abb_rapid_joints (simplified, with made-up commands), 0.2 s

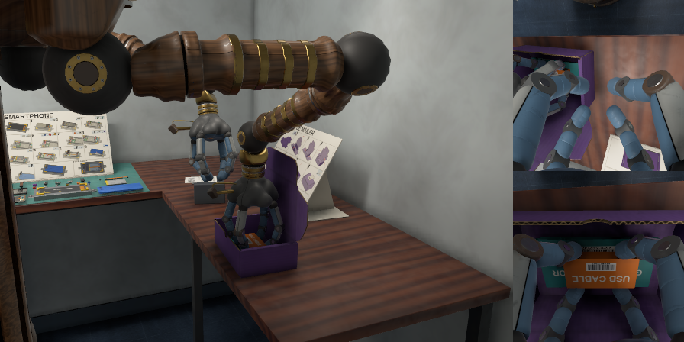R joints 21 94 -117 112 83 -63 61, 549 -1 41, -1 0 -100, 87 49 0, 67, tips 0 -43 178, 43 -1 178, -1 44 178, -44 1 178. L joints 60 101 -106 121 108 -58 -9, 551 199 177, -9 -33 -94, -51 82 -24, 40, tips 0 30 179, 30 0 179, 0 -30 179, -30 0 179. Torso joints 347. Base. Camera -121 -951 538, 56 79 -25, 81 -58 1
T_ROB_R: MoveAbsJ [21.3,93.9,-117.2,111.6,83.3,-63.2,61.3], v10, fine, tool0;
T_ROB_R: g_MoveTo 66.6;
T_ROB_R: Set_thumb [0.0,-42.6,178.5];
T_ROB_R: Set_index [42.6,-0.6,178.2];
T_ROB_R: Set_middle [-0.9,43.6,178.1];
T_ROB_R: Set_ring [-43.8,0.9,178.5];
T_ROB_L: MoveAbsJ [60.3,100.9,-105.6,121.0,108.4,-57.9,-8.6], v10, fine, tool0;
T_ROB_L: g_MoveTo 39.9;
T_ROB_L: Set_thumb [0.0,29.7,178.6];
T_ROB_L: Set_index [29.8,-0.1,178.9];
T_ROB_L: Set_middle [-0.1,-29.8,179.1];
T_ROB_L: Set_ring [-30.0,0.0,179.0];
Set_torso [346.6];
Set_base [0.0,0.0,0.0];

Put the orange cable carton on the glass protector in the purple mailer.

T_ROB_R: g_MoveTo 72.5;
T_ROB_R: Set_thumb [0.0,-46.1,178.8];
T_ROB_R: Set_index [45.5,-0.8,178.7];
T_ROB_R: Set_middle [-0.8,46.5,178.5];
T_ROB_R: Set_ring [-47.1,1.0,179.0];
T_ROB_L: g_MoveTo 40.0;
T_ROB_L: Set_thumb [0.0,29.3,177.8];
T_ROB_L: Set_index [29.3,-0.1,178.3];
T_ROB_L: Set_middle [-0.1,-30.2,178.3];
T_ROB_L: Set_ring [-29.4,0.0,178.5];
